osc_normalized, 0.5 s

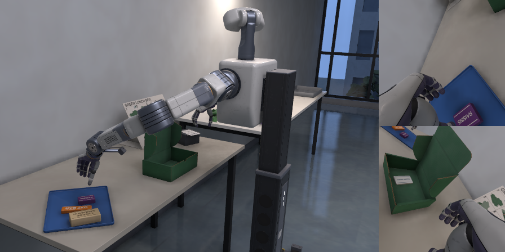R 378 -256 982, 1 0 -100, 76 65 1, 57, tips 15 11 124, 21 83 125, 4 83 125, -13 84 122, -27 85 109. L 522 476 886, 19 15 -97, -78 63 -5, 57, tips 16 -11 125, 21 -82 126, 4 -83 125, -12 -83 122, -28 -85 109. Base. Camera -541 1512 1509, 48 -84 -26, -86 -50 3

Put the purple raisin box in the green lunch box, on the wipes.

[0.000, 0.000, 0.000, 0.000, 0.000, 0.000, -0.19, 0.000, 0.000, 0.000, 0.000, 0.000, 0.000, 0.000, 0.000, 0.000, 0.000, 0.000, 0.000, 0.000, 0.000, 0.000, 0.012, 0.034, -0.037, -0.001, -0.002, 0.015, -0.22, -0.006, 0.010, 0.000, 0.000, -0.010, 0.000, 0.000, -0.006, 0.000, 0.000, -0.009, 0.000, 0.000, -0.009, 0.000, 0.000, 0.000, 0.000]
